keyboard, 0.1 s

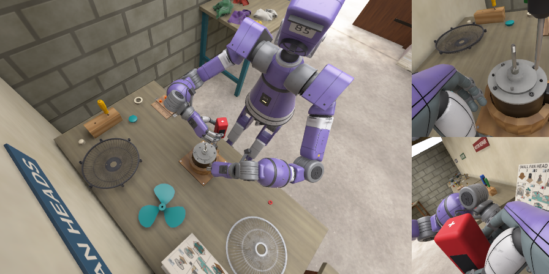R 112 695 442, 87 48 11, 14 -2 -99, 36, tips 16 19 124, 21 70 125, 4 71 125, -12 71 122. L 132 867 337, 10 96 27, 99 -8 -11, 46, tips 15 -16 124, 24 -77 126, 6 -77 126, -10 -40 66. Base. Camera 1040, 7 86 50, 100 -8 0

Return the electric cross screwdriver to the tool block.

R> x15 B 1 -3 0.0
